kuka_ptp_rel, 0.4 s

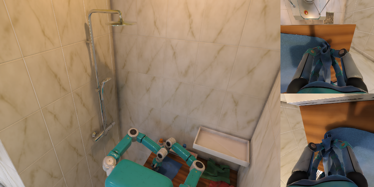R joints 83 27 -61 83 -92 79 25, 491 21 45, -1 36 -93, -71 -66 -25, 9, tips 0 -11 124, 17 0 123, 0 12 122, -19 0 122. L joints 104 22 -83 102 -79 94 -125, 344 24 41, 1 28 -96, -71 68 20, 12, tips 0 12 123, 15 0 124, 0 -14 124, -13 0 123. Torso joints 332. Base. Camera -615 -357 1357, 77 42 -49, 47 -88 0

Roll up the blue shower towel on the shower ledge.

R: PTP_REL {A1 -8.85, A2 5.38, A3 5.47, A4 5.92, A5 1.89, A6 -9.14, A7 -5.14}
R: GRIP(0.0)
L: PTP_REL {A1 2.03, A2 -9.48, A3 -2.56, A4 -10.59, A5 2.23, A6 9.17, A7 -1.59}
L: GRIP(0.0)
SET_torso({t1 -1.3})
